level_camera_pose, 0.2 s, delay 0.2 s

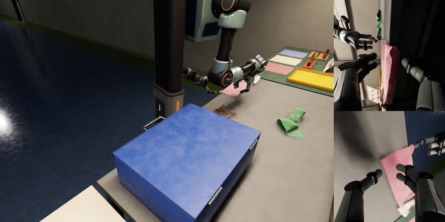R 489 578 1194, -19 90 39, -50 -43 75, 30, tips 0 -24 146, 12 23 147, -12 23 146. L 368 631 1316, 74 18 -65, -13 98 11, 55, tips 0 37 145, 12 -35 147, -12 -35 147. Base. Camera 1458, 0 54 84, 100 0 0
R622644549481590539450457575030t500500500i500500500m500500500 L592658579574518435487598511055t500500500i500500500m500500500 B500500500

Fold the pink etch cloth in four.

R623646549481592535427463558030 L595660575574517434487598511055
